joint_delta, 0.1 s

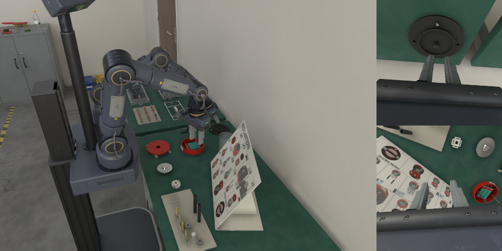R joints -4 10 -5 108 -21 63 -16, 399 -266 285, 1 1 -100, -42 91 1, 40. L joints -12 65 -21 73 -11 16 12, 687 175 70, 48 0 -88, 0 100 0, 19. Torso joints 584. Base. Camera 59 -1211 983, 26 81 -53, 95 -31 -1

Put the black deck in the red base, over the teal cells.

R533455467482501539517500 L503534498470504484509500 B500500500
